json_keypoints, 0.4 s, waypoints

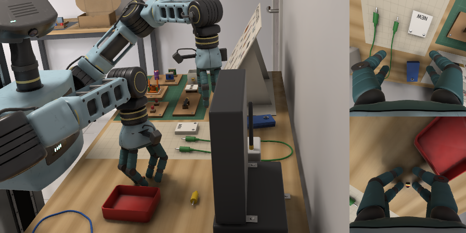R 386 -136 18, 10 -9 -99, -66 -75 0, 18, tips 19 -17 131, 19 17 131, -19 17 131, -19 -17 131. L 497 138 113, 0 0 -100, -28 96 0, 85, tips 19 50 131, 19 -51 131, -19 -50 131, -19 50 131. Base. Camera 679 -940 517, -24 89 -39, 97 22 -9
{"right": {"points": [373.8, -124.6, 136.7, 398.8, -121.7, 17.9, 373.8, -150.0, 17.9], "thumb": [18.6, -17.2, 131.2], "index": [18.6, 16.8, 131.0], "middle": [-18.6, 17.2, 131.0], "ring": [-18.6, -16.9, 131.0]}, "left": {"points": [496.5, 137.7, 232.8, 482.0, 188.5, 113.0, 511.8, 87.9, 112.7], "thumb": [18.9, 50.5, 130.9], "index": [18.6, -50.7, 130.8], "middle": [-18.6, -50.4, 131.0], "ring": [-18.6, 50.5, 131.0]}, "base": [0.0, 0.0, 0.000]}

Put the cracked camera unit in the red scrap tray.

{"right": {"points": [373.8, -124.3, 136.2, 393.8, -127.4, 17.4, 378.8, -144.3, 17.4], "thumb": [18.6, -8.6, 131.3], "index": [18.6, 8.7, 131.0], "middle": [-18.6, 9.5, 131.1], "ring": [-18.6, -9.8, 131.1]}, "left": {"points": [496.7, 137.7, 232.8, 482.3, 188.4, 112.9, 512.1, 87.8, 112.7], "thumb": [18.8, 51.0, 130.9], "index": [18.6, -50.8, 130.7], "middle": [-18.6, -51.0, 130.9], "ring": [-18.6, 50.9, 131.0]}, "base": [0.0, -0.1, 0.000]}
